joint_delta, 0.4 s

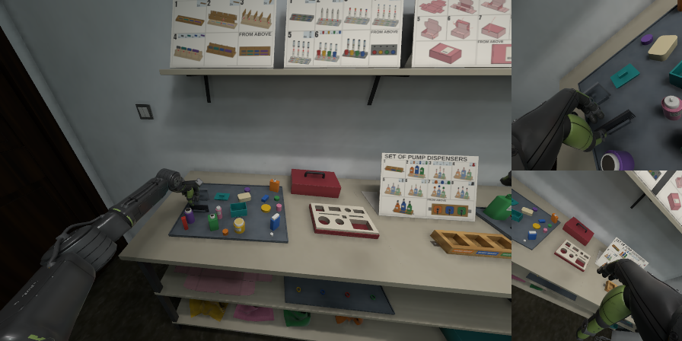R joints 120 72 -58 113 -81 115 -137, 332 -335 464, -1 0 -100, 100 0 -1, 96, tips 15 -12 123, 21 106 124, 4 106 125, -13 107 122, -28 104 102. L joints 64 41 -54 53 56 -55 14, 671 407 76, 1 0 -100, -99 -11 -1, 17, tips 15 -31 124, 24 -63 125, 6 -63 126, -10 -40 66, -22 -39 59. Torso joints 461. Base. Head 10 30. Camera 112 15 605, 85 15 -51, 17 -99 0

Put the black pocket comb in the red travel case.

Rt500500500i500500500r500500500 L488477496471490520497501t500500500i500500500m500500500r500500500l500500500
